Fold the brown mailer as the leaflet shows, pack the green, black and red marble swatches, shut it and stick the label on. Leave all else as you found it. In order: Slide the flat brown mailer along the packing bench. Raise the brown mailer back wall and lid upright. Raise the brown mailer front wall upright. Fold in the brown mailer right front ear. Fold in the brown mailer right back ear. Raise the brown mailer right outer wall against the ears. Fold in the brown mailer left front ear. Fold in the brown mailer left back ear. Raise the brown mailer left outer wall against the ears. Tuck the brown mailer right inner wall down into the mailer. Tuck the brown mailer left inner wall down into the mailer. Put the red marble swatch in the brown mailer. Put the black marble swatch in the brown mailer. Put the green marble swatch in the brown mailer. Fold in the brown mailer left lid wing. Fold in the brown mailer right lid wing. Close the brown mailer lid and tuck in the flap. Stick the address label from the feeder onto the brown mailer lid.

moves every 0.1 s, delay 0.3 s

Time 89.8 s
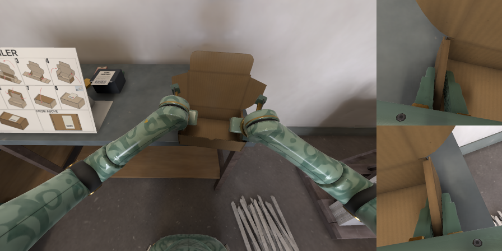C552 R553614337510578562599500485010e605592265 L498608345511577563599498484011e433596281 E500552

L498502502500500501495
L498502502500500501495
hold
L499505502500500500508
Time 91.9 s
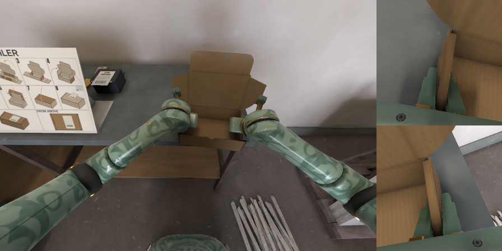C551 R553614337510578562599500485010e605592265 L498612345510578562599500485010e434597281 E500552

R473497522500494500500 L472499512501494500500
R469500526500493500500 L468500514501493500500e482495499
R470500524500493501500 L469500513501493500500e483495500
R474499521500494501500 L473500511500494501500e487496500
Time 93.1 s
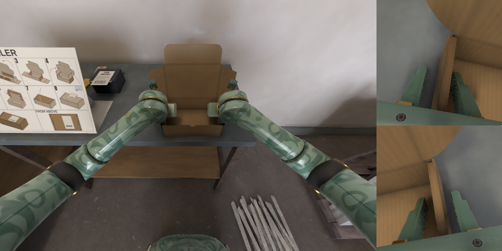C552 R534610353501576565600499499036e589590279 L478609354500576565600500500036e423594280 E500552

R500474490 L500474490
R500490497
hold
hold
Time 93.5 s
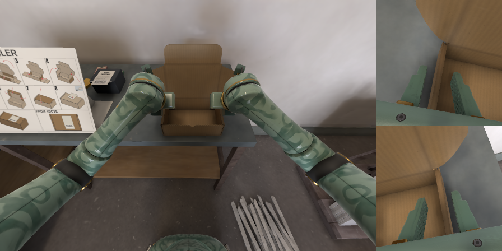C552 R533592347500576565600500500036e588587283 L478591347501575566600500500036e429593282 E500552

R500500499 L500499499500501500500
hold
R500500498
hold
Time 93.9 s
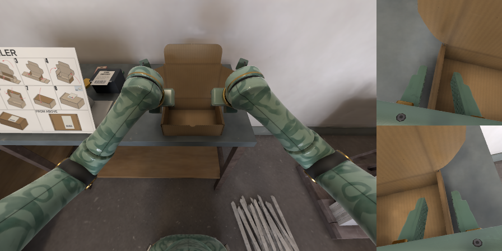C552 R533591347501576565600500499036e588586283 L478590347500575566600500500036e429593282 E500552

hold
hold
R500498499 L501498499
R500493499e499495498 L501494499e505497497
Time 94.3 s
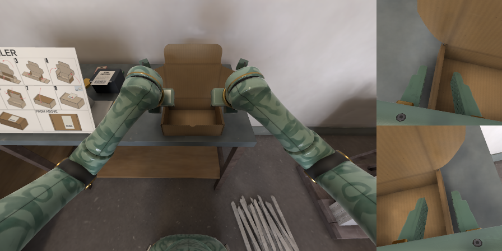C552 R534591346501576565600500499036e588587283 L478590347501575566600500499036e429593282 E500552

R500487499e497489495 L500488499e509492493
R499482498e497484493 L500482498e510487490
R499478498e497480494 L500478498e511484490
R500474499e496478495 L500475499e513482491
R500474499e496479495 L500475499e513482492
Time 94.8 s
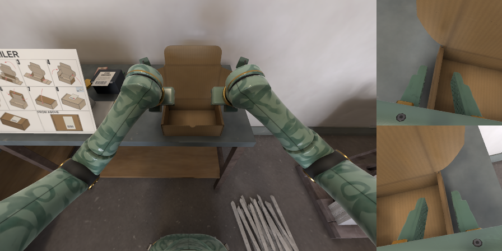C552 R534590348501576565600500499036e587586283 L478590349501575566600500499036e432594282 E500552

R500477500e497479495 L500477499e509481492
R500480500501500500500e498480494 L500480499e506481493
R500479499e498480494 L500479500e506481493
R500480499e498480494 L501481499e505481493
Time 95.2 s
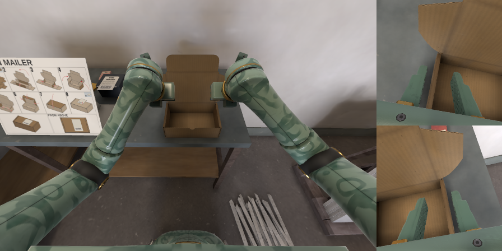C552 R533589351501576565600500499036e585586286 L478588352501575566600500499036e437596283 E500552

R500480500e497480495 L500481499e505480493
R500480499e497480495 L500480500e506481493
R500479499e497480495 L500479500e507480494
R500480500e497480495 L500480499e506480493
